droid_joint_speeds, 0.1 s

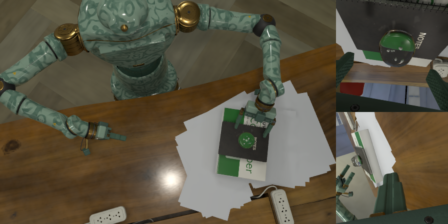R joints 128 60 -122 120 -56 20 -138, 537 -120 128, 31 80 -50, -18 -47 -86, 0. L joints 96 77 -68 97 -104 72 -32, 615 406 153, 56 -31 -77, 50 87 1, 110. Torso joints 172. Camera 728 39 1286, -22 4 -97, 21 98 0

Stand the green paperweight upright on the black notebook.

[0.01, 0.00, -0.01, 0.01, 0.00, 0.00, 0.01, 0.99, 0.17, 0.31, 0.16, 0.52, -0.03, 0.33, 0.20, 0.00, 0.000]
